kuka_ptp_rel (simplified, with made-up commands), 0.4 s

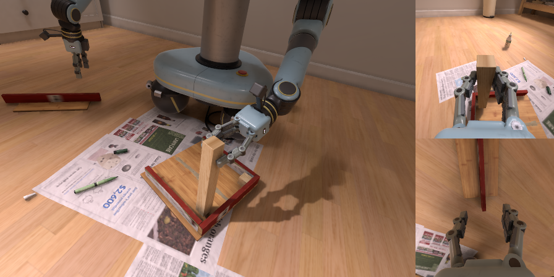R joints -7 42 93 29 -62 -120, 262 -522 159, -5 -19 -98, -78 -61 16, 70. L joints 6 8 89 103 -23 76, 511 204 238, 85 -39 -34, -41 -91 1, 32. Torso joints 6. Camera 792 289 526, -72 -26 -64, -42 90 11

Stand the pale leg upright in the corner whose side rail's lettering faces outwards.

L: PTP_REL {A1 0.67, A2 0.10, A3 -0.84, A4 0.44, A5 -0.13, A6 -0.38}
L: GRIP(0.1)
